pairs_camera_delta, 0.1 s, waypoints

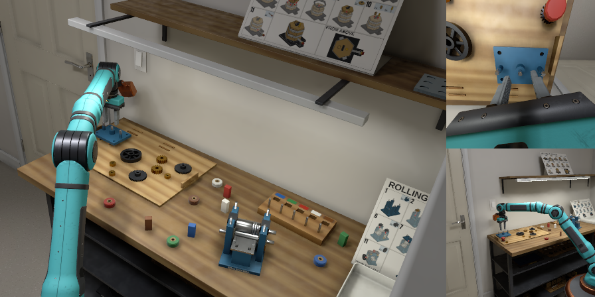R -485 -120 1835, -9 84 53, -94 -25 24, 42. Base. Camera 1014, 9 -84 -53

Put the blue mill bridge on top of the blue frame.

position x=-1 y=+19 z=+11 | base forward=+0 left=+0 turn_left=+0.0
